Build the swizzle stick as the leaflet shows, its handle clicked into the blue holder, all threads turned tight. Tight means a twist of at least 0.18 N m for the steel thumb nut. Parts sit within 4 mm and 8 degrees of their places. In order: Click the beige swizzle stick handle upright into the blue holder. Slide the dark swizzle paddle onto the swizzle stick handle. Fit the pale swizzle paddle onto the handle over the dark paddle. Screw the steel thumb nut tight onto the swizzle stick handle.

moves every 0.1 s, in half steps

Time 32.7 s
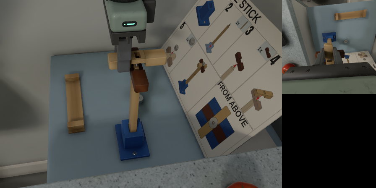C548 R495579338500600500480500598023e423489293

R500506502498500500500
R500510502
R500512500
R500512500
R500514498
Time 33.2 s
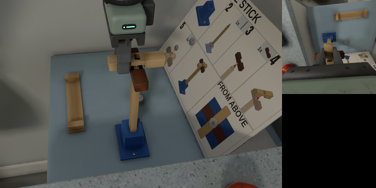C548 R495580338500600500480500598023e424489294

R502500498
hold
hold
hold
hold
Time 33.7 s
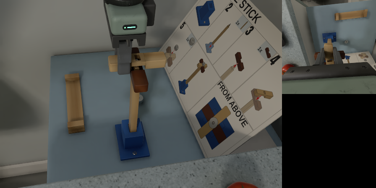C548 R495580338500600499480501598023e424489294

hold
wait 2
R498502500
hold
R498502498
R500502500
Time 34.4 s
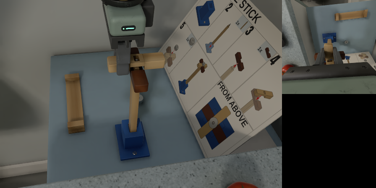C548 R495581338500600499480501598023e424489294

R500504500
R500506500
R500510500
R500510500
R500510500
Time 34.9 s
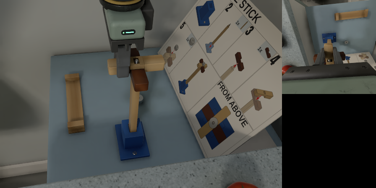C548 R495582338500600500480500598023e424490294

R502514498
R500500500500500500500
hold
hold
hold
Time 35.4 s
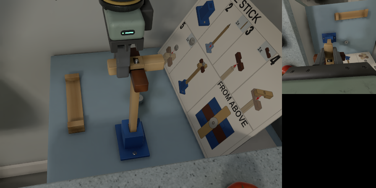C548 R495583338500600500480500598023e424489294

R502500500
hold
hold
R500502498498500500500
hold
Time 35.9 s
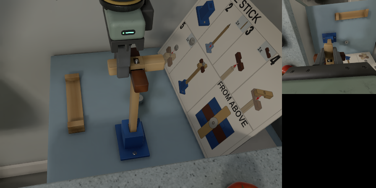C548 R495583338500600499480501598023e424490294

R502504498
R503504497
R503504497
hold
R502508498
R502512498
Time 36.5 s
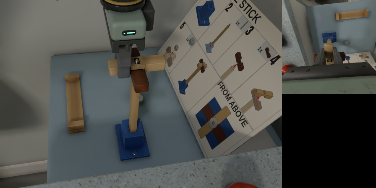C548 R495583338500600499480501598023e424490294

R502516498
R502500500
hold
R500500500500500500500
hold
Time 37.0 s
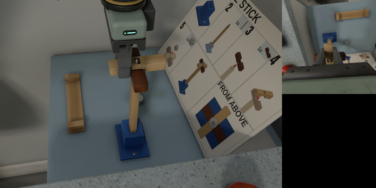C548 R496583338500600499480501598023e424490294

hold
hold
R502500500
R502502498
R500504498
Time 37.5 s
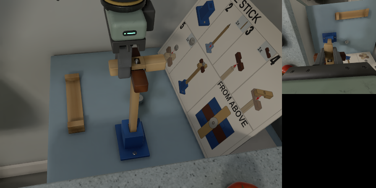C548 R496583338500600499480501598023e424490294

hold
hold
hold
R500506500
R500510500
R500514500
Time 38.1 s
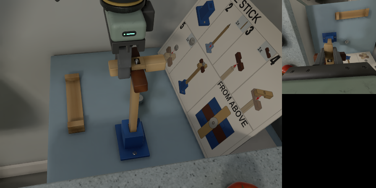C548 R496583338501600500480501598023e424490294

R500500500500500500500
hold
hold
hold
hold
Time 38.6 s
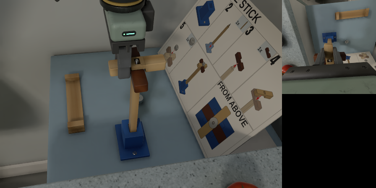C548 R496583338501600500480500598023e424489294

hold
hold
R500502500498500502500
R500504502
hold
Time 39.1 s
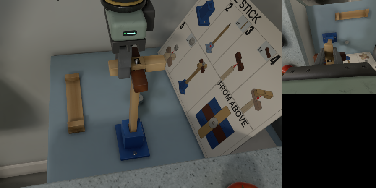C548 R496583338500600499480501598023e425490294

R500504502
R498504502
hold
R498504500
R498504498
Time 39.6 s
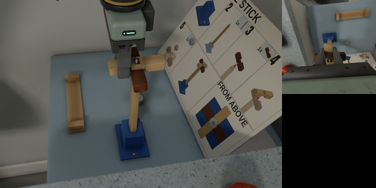C548 R495583338500600499480501598023e424490294

hold
R500504498
R502504498
R502504500
hold
R502504502
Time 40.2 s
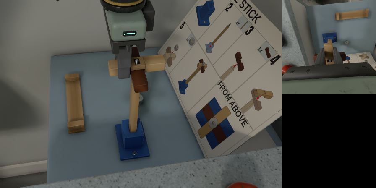C548 R495583338500600499480501598023e424490294

hold
R500506500
R500508500
R500512500
R500516500
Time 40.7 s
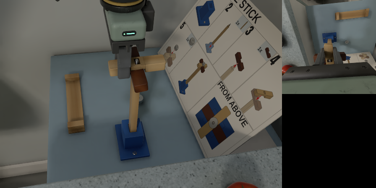C548 R495583338500600499480501598023e424490294

R500500500
hold
R500502500500500500500
hold
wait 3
R502502500
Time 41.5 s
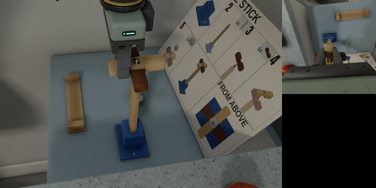C548 R495583338500600499480501598023e424490294

R502504502
hold
R500504502
hold
R498504500
hold
R500504498
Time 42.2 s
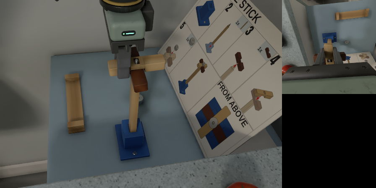C548 R495583338501600499480501598023e424490294

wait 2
R502504498
R502504500
hold
R502504502
hold
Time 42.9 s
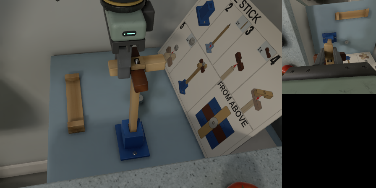C548 R496583338500600499480501598023e424490294

R500506500
R500510500
R500512500
R500516500
R500500500
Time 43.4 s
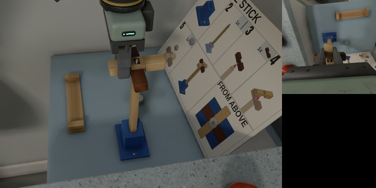C548 R496583338501600500480501598023e424490294

hold
hold
hold
hold
hold
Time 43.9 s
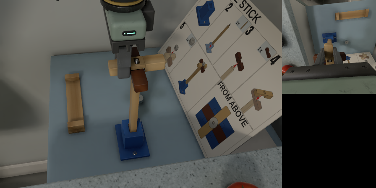C548 R495583338500600499480501598023e424490294

R500500500498500502500
R500498498499500506500
hold
R498498500
hold
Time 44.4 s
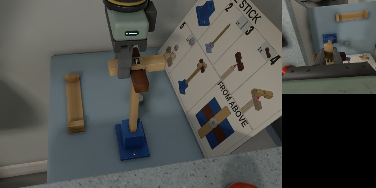C548 R495583338497600499480501598023e425490294

hold
hold
hold
R500500502498500502500
R500502502
R500508500500500500500
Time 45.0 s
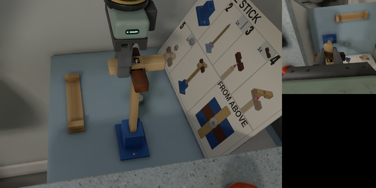C548 R495583338496600498480501598023e426491295

R500510500
R500514498
R500500500
hold
hold
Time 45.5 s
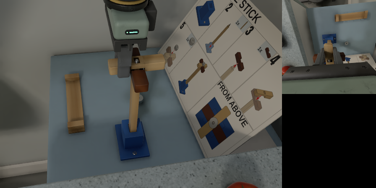C548 R495583338497600499480501598023e426491295

hold
hold
hold
R500502498
R499502496
hold
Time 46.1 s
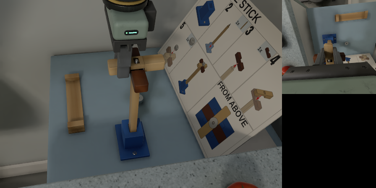C548 R495583338497600499480501598023e426491294

R502502498
R501502496
R501504496
hold
hold
hold
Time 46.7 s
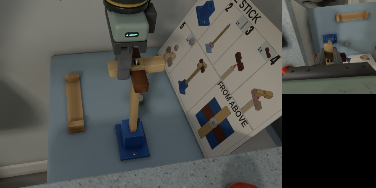C548 R495583338497600499480501598023e426491294

R500502500
R500506500
R500510500
R500512500
R500508500
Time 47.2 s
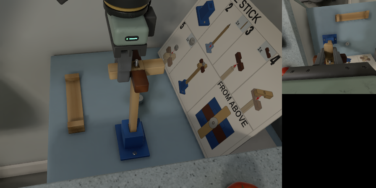C548 R495585338497600499480501598023e426491295

hold
hold
R500502498500500500517
hold
hold
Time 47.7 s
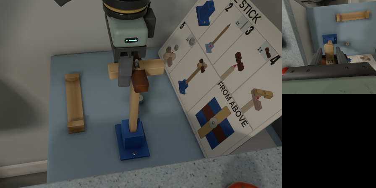C548 R495585337497600499480501598040e426491294

hold
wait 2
R494474499
R482450500500496500503
R451446499500488500500
R425466503500482500500
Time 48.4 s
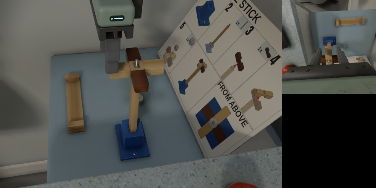C548 R490577337497600499476501597043e420487293

R427502521500474500500
R445540539500470500500
R468568550500472500500
R485580553500474500500
R496586554500476500500
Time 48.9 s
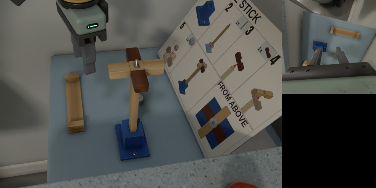C548 R477591349498600498450501586043e419487296

R496586554502478500503
R494584553502476500500
R498584552502476498500
R502584553502476498500
R508582552502474500500
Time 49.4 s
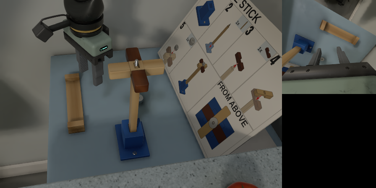C548 R476615364499600498431500573046e431499308

R525580548502470500500
R542572542502468498503
R562558529502468500500
R578542517502466500500
R592526506502468498500
